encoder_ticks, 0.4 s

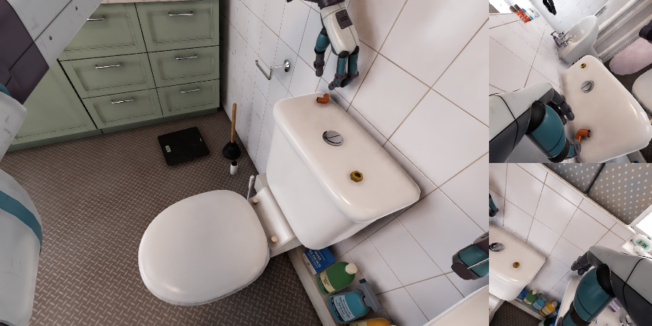R joints 146 28 -82 124 -103 98 -86, 599 54 578, 0 0 -100, 100 0 0, 119, tips 21 -14 152, 30 130 154, 6 130 155. L joints -25 116 53 73 139 -69 -89, 793 530 421, 16 6 -99, -15 99 3, 42, tips 22 -27 153, 30 -89 154, 6 -90 155. Torso joints 273. Camera 325 83 749, 30 55 -78, 92 -38 8
3714,2369,1116,3458,880,3164,1067,119,21,-14,152,30,130,154,6,130,155,1759,3368,2654,2874,3635,1258,1032,42,22,-27,153,30,-89,154,6,-90,155,273

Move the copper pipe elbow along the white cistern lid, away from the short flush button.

3714,2369,1115,3458,880,3164,1067,119,21,-14,152,30,130,154,6,130,155,1835,3333,2653,2899,3608,1194,1071,42,22,-27,153,30,-89,154,6,-90,155,273
